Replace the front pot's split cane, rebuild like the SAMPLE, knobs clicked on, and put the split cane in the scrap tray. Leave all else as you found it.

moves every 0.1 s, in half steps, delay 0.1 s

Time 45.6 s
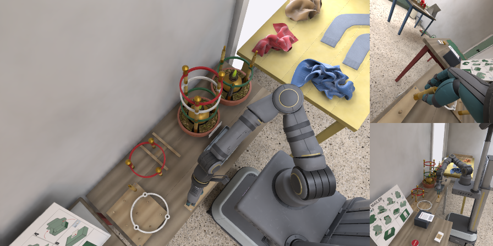C567 R506752275501600500445500416009t512528604i520549605m505550606e576675341

R493512494
hold
hold
R499498502
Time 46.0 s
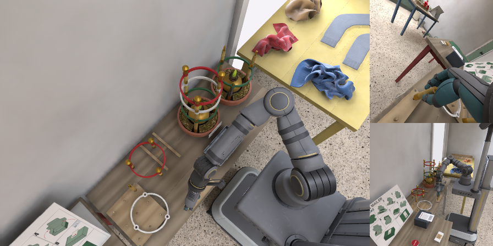C567 R504755272500600500448500415009t512528604i520549605m505550606e572677340

hold
R498500501501500502500
R498502499
R500508500
R500512500
R499518502
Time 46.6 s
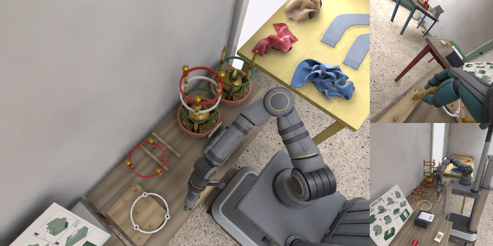C567 R503756272499600501448500415009t512528604i520549605m505550606e571676340

R500518500
R500514500
hold
hold
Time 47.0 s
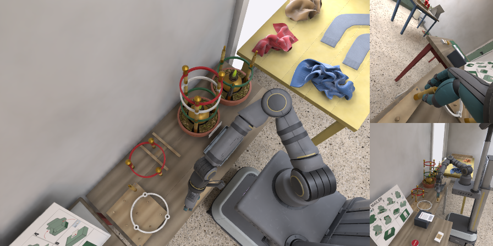C567 R503759272499600501448500415009t512528604i520549605m505550606e570677340

hold
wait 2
R501498502t500502499i500499500m500498499
Rt500501500i500499500m500499500
Rt500499500i500501500m500501500
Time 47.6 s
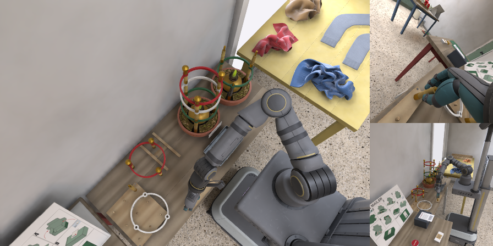C567 R503759272499600501448500415010t512528604i520550605m505550606e570677340

R500498500t500498500i500502500m500502500
R500496500t500498500i500503500m500503500
R500494500t500497500i500504500m500503500
R501482502t500493500i500508500m500508500
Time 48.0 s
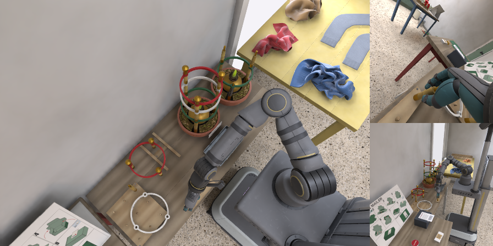C567 R503759272499600501448500415014t512526604i520552605m505552606e570677340

R501468502e515494504
R503442505500502500500e524484503
R506418508500504500500e538474505
R512394516500510500500i500501500e555460504
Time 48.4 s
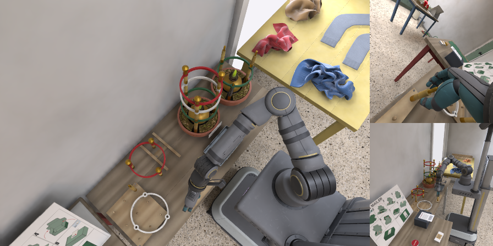C567 R503752273499600501447500415027t512520604i520559605m505560606e572676340

R520382525500514500500
R525376534500520500500
R531376544498524499500
R535378552498530499500
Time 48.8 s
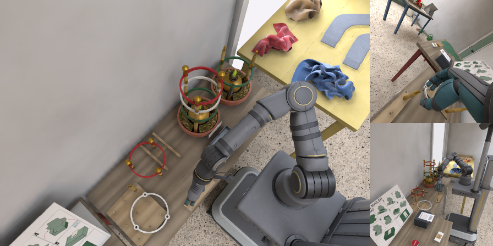C567 R507732277498600501439500420028t512519604i520559605m505560606e583668341

R539382559498532499500e601480490
R541388566498534499500e600488487
R542394571498536499500e594496484
R542398577498538499500
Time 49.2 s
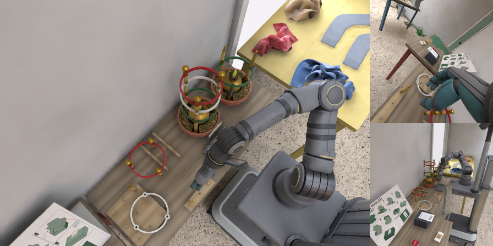C567 R513711287498600501425499434028t512519604i520559605m505560606e601664339

R543404581499538498500
R544408586498538499500
R544414592498538499500
R545420596498540499500
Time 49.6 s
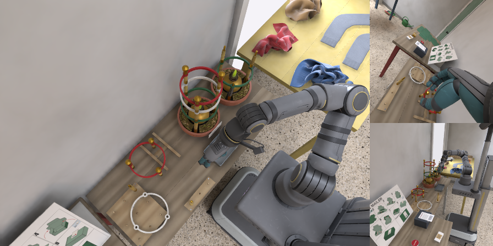C567 R521695301498600500412498452028t512519604i520559605m505560606e616663335

R545426603499540498500
R544432607499540498500
R542438612500540500500
R539446617500540500500
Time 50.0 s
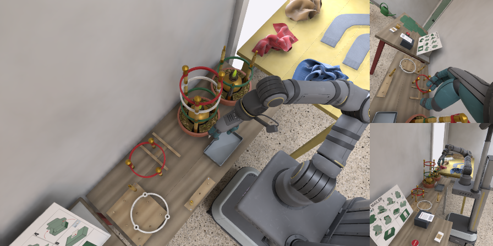C567 R528682319498600499403498474028t512519604i520559605m505560606e626663330

R538454619500540500500
R537462623500540500500
R535470625500540500500
R532478628501540498500e497492495
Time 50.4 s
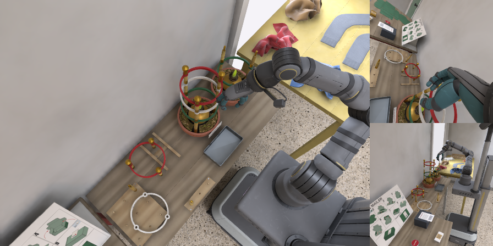C567 R535674340498600499400498498028t512519604i520559605m505560606e630662326

R528488627501540498500
R525498628501540498500
R523506630502540499500
R517516628502540499500
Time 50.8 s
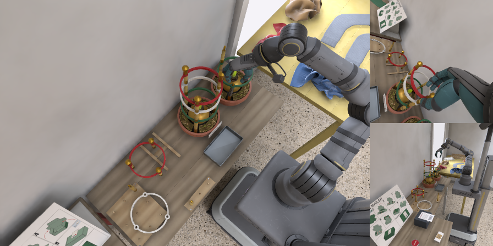C567 R540672362499600499402499522028t512519604i520559605m505560606e629660326

R513526629502542499500
R507538625500542500500
R504546624500542500500e464508529
R498556620502540501500e461514533
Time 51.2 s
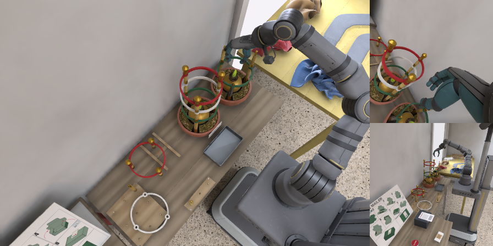C567 R542677384499600499411499545028t512519604i520559605m505560606e624658328

R495562617502540499500e456516535
R492570612502540499500e452520536
R490572607502538499500
R486574598502536499500
